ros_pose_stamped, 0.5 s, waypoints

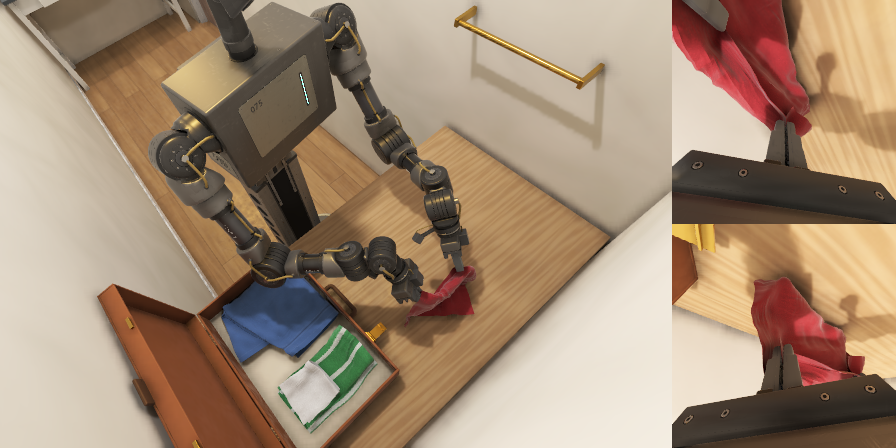R 622 -64 915, 60 8 -80, -48 83 -27, 2. L 643 83 917, 55 -20 -81, -44 76 -48, 2. Base. Camera 749 -359 1927, -41 28 -87, 74 66 -14
right_pose: {position: {x: 0.6219, y: -0.0637, z: 0.9155}, orientation: {x: -0.286, y: 0.904, z: -0.053, w: 0.313}}
right_gripper: {position: 0.0019}
left_pose: {position: {x: 0.6427, y: 0.0829, z: 0.9171}, orientation: {x: -0.294, y: 0.906, z: -0.188, w: 0.241}}
left_gripper: {position: 0.0019}
base: {forward: 0.0000, left: 0.0000, turn_left: 0.000}

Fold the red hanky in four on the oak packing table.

right_pose: {position: {x: 0.5993, y: -0.0622, z: 0.8946}, orientation: {x: -0.284, y: 0.910, z: -0.049, w: 0.299}}
right_gripper: {position: 0.0000}
left_pose: {position: {x: 0.6186, y: 0.0946, z: 0.8962}, orientation: {x: -0.299, y: 0.911, z: -0.172, w: 0.227}}
left_gripper: {position: 0.0016}
